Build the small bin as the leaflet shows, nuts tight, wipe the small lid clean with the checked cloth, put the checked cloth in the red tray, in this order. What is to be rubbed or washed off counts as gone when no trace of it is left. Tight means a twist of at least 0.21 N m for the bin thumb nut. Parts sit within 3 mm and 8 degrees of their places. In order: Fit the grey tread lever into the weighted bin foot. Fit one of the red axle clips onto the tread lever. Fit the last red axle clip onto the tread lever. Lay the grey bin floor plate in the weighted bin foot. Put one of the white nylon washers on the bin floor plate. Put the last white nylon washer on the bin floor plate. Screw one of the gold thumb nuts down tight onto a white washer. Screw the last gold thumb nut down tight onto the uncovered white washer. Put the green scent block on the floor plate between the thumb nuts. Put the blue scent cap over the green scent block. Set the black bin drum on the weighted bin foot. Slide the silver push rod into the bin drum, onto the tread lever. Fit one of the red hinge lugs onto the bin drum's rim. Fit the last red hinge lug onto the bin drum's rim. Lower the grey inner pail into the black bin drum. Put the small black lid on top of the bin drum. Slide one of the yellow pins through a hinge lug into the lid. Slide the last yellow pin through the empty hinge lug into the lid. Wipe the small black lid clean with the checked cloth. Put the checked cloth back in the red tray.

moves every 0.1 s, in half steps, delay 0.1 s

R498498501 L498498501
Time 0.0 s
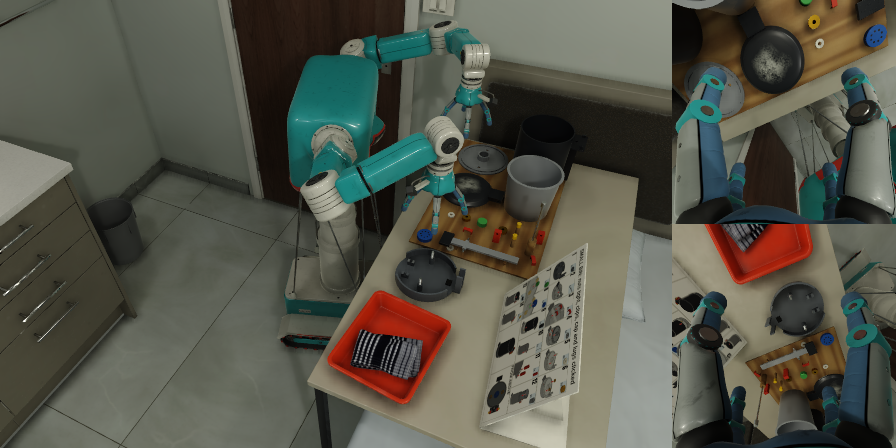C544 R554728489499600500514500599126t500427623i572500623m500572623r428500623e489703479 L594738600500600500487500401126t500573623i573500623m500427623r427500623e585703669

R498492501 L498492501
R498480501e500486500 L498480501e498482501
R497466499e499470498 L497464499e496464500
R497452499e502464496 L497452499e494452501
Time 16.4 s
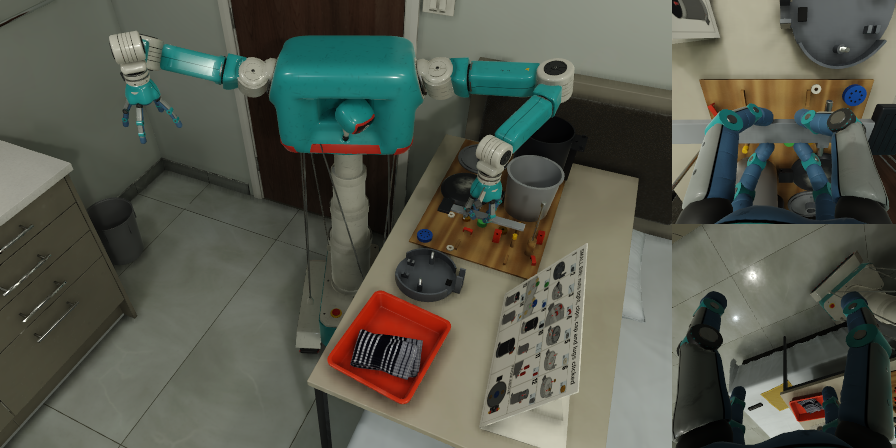C544 R372700552500600501600500491126t500427623i572500623m500572623r428500623e358679615 L595763522500600500405500469033t500523622i523500622m500477622r477500623e642690573

R501498501 L501498501 B500499497
B500499487
B500499471
R499496504 L499496501 B500499455
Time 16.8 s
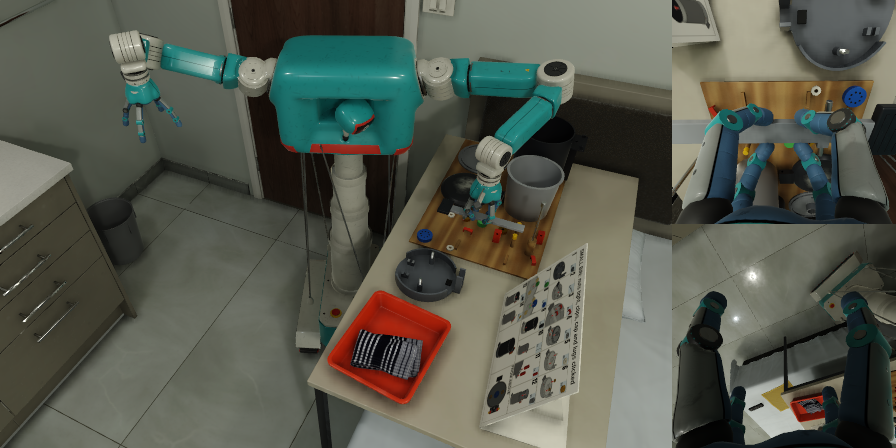C544 R372700554500600501599500489126t500427623i572500623m500572623r428500623e358679616 L594763520500600500404500471033t500523622i523500622m500477622r477500623e642690572

L497496500 B500498444
R499498502 B499497435
R499500502 L498498499i490501496r511501495 B499495429
Li490501496r511501495 B500494427
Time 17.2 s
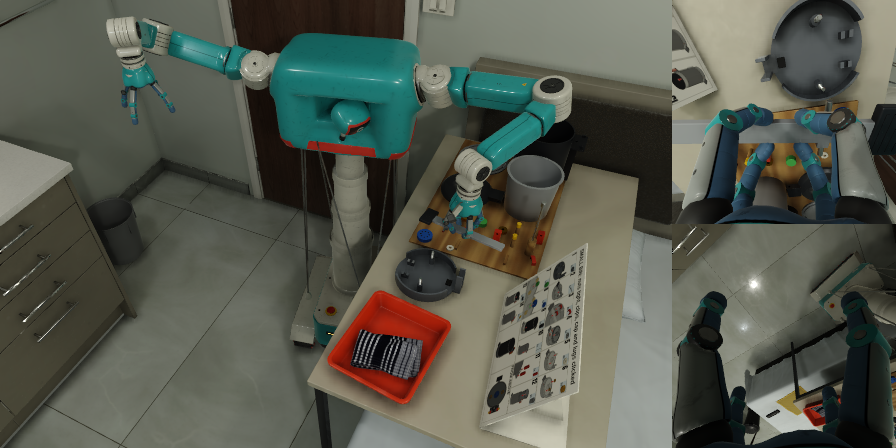C544 R363700577501600501596500473126t500427623i572500623m500572623r428500623e361679638 L576763506500600500401500487033t500523622i523500622m500477622r477500623e634690550

R499498502 Li490501496r511501495 B499492429
Li490501496m499511496r511501496 B498490434
Li490501496m499511496r511501496 B498488440
R502496501 Li490501496m499511496r511501496 B499486452
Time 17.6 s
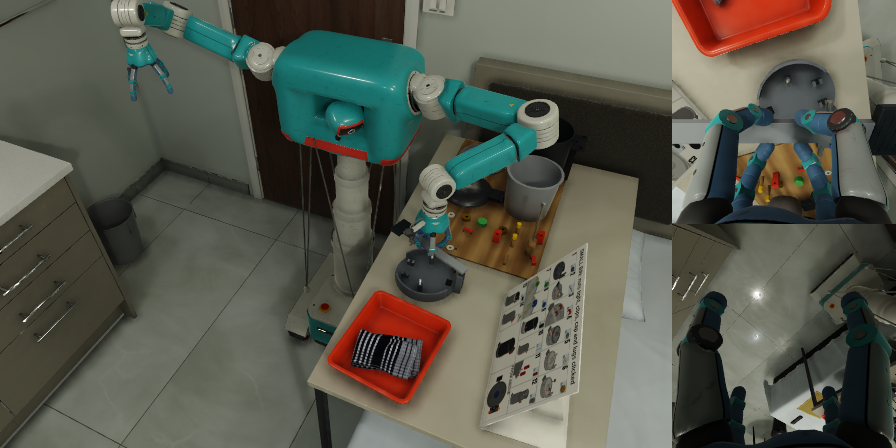C544 R359700607501600501589500453126t500427623i572500623m500572623r428500623e369679667 L552763492500600500400500508033t500523622i523500622m500477622r477500622e618690523

Li490501496m499511496r511501496 B499485464
R499498497 Li490501496m499511496r511501496 B499484478
Li490502496m499511496r511502496 B501483490
R503496503 L505496504i490502496r511502495 B509482497
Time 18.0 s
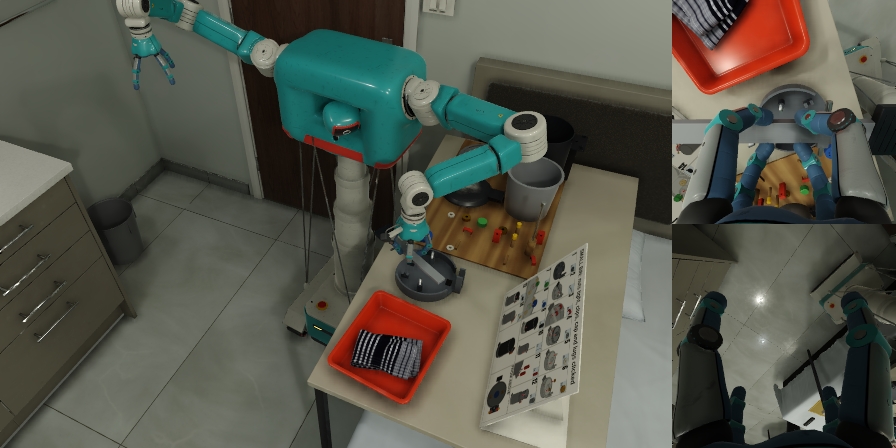C544 R359700618501600501584500446126t500427623i572500623m500572623r428500623e376679680 L541763488500600500401500517033t500523622i523500622m500477622r477500622e608690511

Li490502496r512502495 B523482502
R493502494 Li490502496r512502495 B538483516
L496502491i490502496m499511496r511502496 B548485523
R498498489 Li490502496m499511496r511502496 B556486523
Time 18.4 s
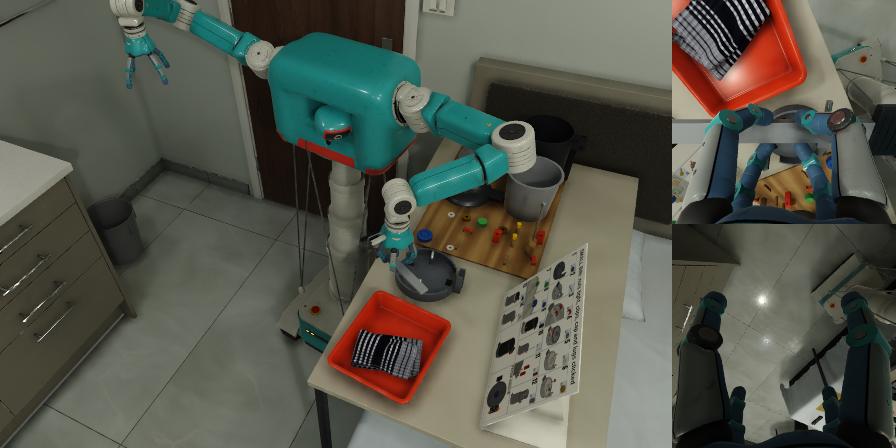C544 R352700616501600500582500442126t500427623i572500623m500572623r428500623e373679679 L529762477500600499402500521033t500523622i523500622m500477622r477500622e597690499

Li490502496m499511496r511502496 B560487523
Li490502496m499511496r511502496 B561488523
Li490502496m499511495r511502495 B556489524
Li490502496m499511495r511502495 B548490524
